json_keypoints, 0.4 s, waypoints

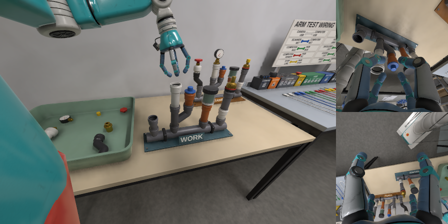R 487 -99 461, 0 0 -100, 0 100 0, 126, tips 0 -73 123, 72 0 123, 0 72 123, -72 0 123. L 482 330 291, 7 -29 -95, 81 58 -11, 42, tips 0 27 123, 27 0 123, 0 -28 123, -27 0 123. Base. Head 43 33. Camera 142 61 395, 61 57 -55, 68 -73 0
{"right": {"points": [487.8, -99.4, 580.7, 487.4, -172.4, 460.7, 487.3, -26.3, 460.7], "thumb": [0.0, -72.6, 123.2], "index": [72.4, 0.0, 123.3], "middle": [0.0, 72.4, 123.3], "ring": [-72.4, 0.0, 123.3]}, "left": {"points": [472.7, 364.9, 405.1, 506.4, 348.3, 287.0, 456.7, 312.4, 294.0], "thumb": [0.0, 27.1, 123.3], "index": [27.3, 0.0, 123.3], "middle": [0.0, -27.9, 122.9], "ring": [-27.4, 0.0, 123.5]}, "base": [0.0, 0.0, 0.000], "head": [0.749, 0.579]}

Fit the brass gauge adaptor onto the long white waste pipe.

{"right": {"points": [487.5, -99.1, 580.7, 487.1, -172.2, 460.8, 487.0, -26.1, 460.7], "thumb": [0.0, -72.5, 123.2], "index": [72.3, 0.0, 123.3], "middle": [0.0, 72.3, 123.3], "ring": [-72.3, 0.0, 123.3]}, "left": {"points": [372.6, 476.3, 344.5, 399.0, 464.0, 224.1, 355.1, 421.7, 234.7], "thumb": [0.0, 27.0, 123.2], "index": [27.5, 0.0, 123.2], "middle": [0.0, -27.5, 122.9], "ring": [-27.3, 0.0, 123.5]}, "base": [0.0, 0.1, 0.000]}
